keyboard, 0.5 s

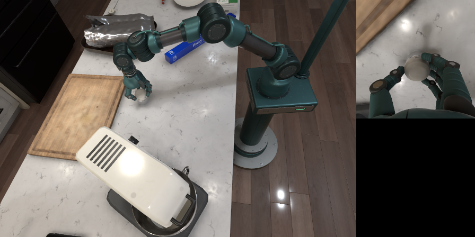R -274 817 645, 1 100 1, 69 -1 73, 53, tips 0 -34 143, 35 20 144, 12 37 147, -12 38 146, -35 22 145. Camera 1790, -9 85 51, 99 10 0

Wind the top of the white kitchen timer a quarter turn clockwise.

> d1 r9 thumb 0 -25 7 index 0 1 0 middle 0 19 2 ring 0 19 2 little 0 3 1
